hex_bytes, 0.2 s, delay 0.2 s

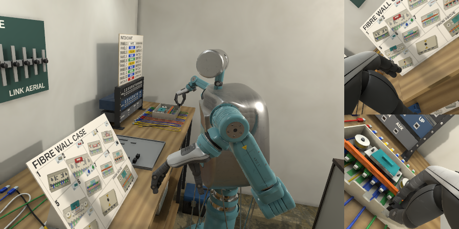R 99 498 1867, -3 100 2, -99 -3 16, 9, tips 16 33 124, 22 57 125, 4 57 125. L 48 375 549, 0 100 0, 100 0 -3, 96, tips 15 12 123, 21 -106 124, 4 -106 125. Base. Camera 574, 2 30 95, 100 -8 0

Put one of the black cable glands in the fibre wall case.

8007FD841800800800FFF800800800800800800800800800800800800800800800000800800800800800800800800800800800800
